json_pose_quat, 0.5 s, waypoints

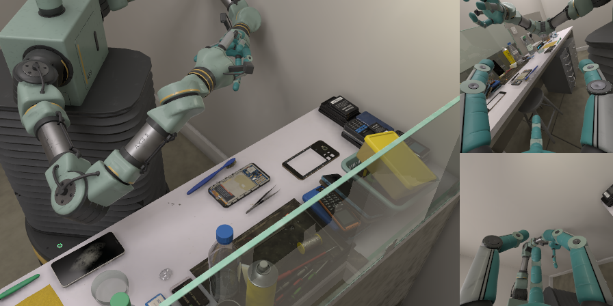R 529 -168 330, 39 92 -1, -13 4 -99, 29, tips 0 -23 147, 19 11 147, -20 11 147. L 474 56 122, -20 -98 -7, -98 19 8, 142, tips 0 82 147, 71 -41 147, -71 -41 147. Camera 597 -1095 905, -6 71 -70, 100 10 1
{"right": {"position": [0.529, -0.168, 0.330], "rotation": [0.696, -0.687, 0.187, -0.091], "gripper": 0.029, "thumb": [0.000, -0.023, 0.147], "index": [0.019, 0.011, 0.147], "middle": [-0.020, 0.011, 0.147]}, "left": {"position": [0.474, 0.056, 0.122], "rotation": [0.545, 0.485, -0.548, 0.410], "gripper": 0.142, "thumb": [0.000, 0.082, 0.147], "index": [0.071, -0.041, 0.147], "middle": [-0.071, -0.041, 0.147]}}

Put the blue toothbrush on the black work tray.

{"right": {"position": [0.555, -0.142, 0.294], "rotation": [0.542, -0.765, 0.341, -0.073]}}
